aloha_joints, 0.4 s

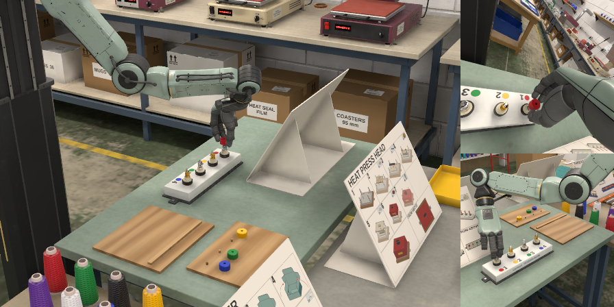R joints -31 30 64 33 -112 -116, 456 338 100, 0 1 -100, -90 44 0, 30, tips 20 32 149, 31 81 150, 8 81 150, -13 48 80. Torso joints 836. Base. Camera 1587 -1248 988, -52 74 -43, 82 57 -2
[-0.544, 0.517, 1.115, 0.583, -1.947, -2.018, 0.26, 0.020, 0.032, 0.149, 0.031, 0.081, 0.150, 0.008, 0.081, 0.150, -0.013, 0.048, 0.080, 0.836, 0.000, 0.000, 0.000]

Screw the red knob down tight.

[-0.550, 0.531, 1.093, 0.570, -1.955, -2.025, 0.27, 0.020, 0.031, 0.149, 0.031, 0.081, 0.150, 0.008, 0.082, 0.150, -0.013, 0.049, 0.079, 0.836, 0.000, 0.000, 0.000]
